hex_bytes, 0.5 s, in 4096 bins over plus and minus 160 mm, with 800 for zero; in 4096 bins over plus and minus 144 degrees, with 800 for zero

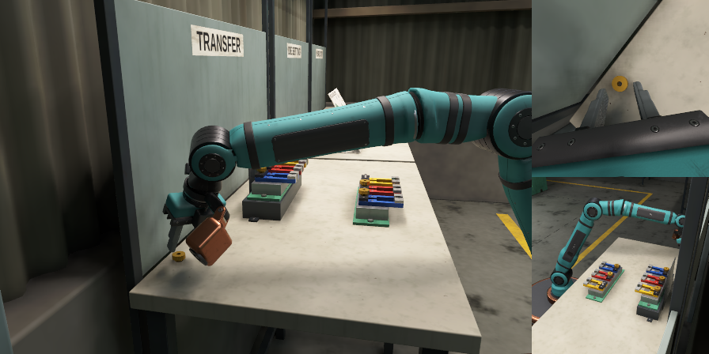R -179 363 821, -35 90 24, 77 13 62, 40. Base. Camera 406, 0 26 97, 100 2 0

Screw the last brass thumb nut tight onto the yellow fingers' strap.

7F7802913800800800AC2800800800
